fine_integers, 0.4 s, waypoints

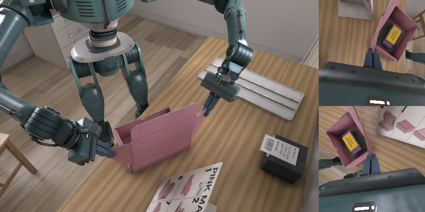R 569 -157 175, 15 55 -82, 93 -36 -7, 2. L 565 176 178, 17 -54 -83, -92 -39 7, 2. Base. Camera 923 -175 744, -59 30 -75, 45 90 0
56948,-15680,17466,-22240,-14864,-6337,201,56531,17641,17772,22554,-14596,6371,164,0,0,0

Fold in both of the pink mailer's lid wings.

55184,-14602,17670,-24913,-11680,-6961,0,54968,16642,18048,25189,-11292,7000,0,-16,20,-2
